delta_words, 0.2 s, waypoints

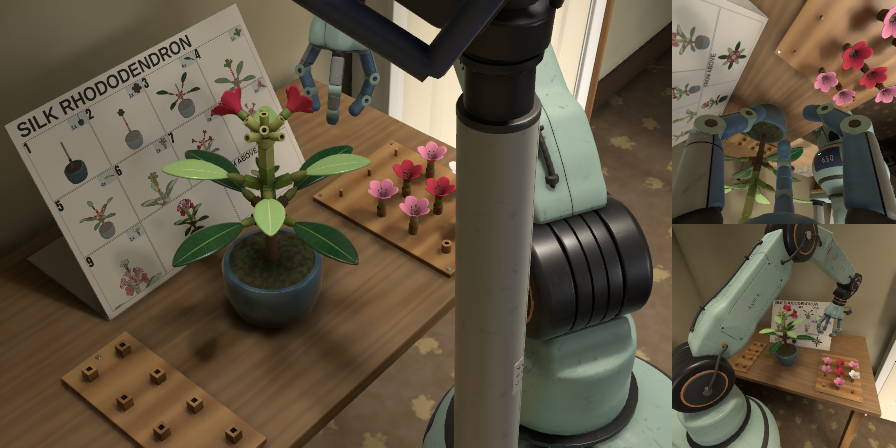R -3 822 1181, -9 95 -30, 84 -9 -54, 49, tips 0 -33 147, 28 17 146, -28 16 146. Base. Camera 1016, 0 66 75, 100 0 0

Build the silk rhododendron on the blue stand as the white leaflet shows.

R right 50 down 34 away 15 tipaway 8 cw 2 tipright 3 close 1t500500500i500500500m500500500
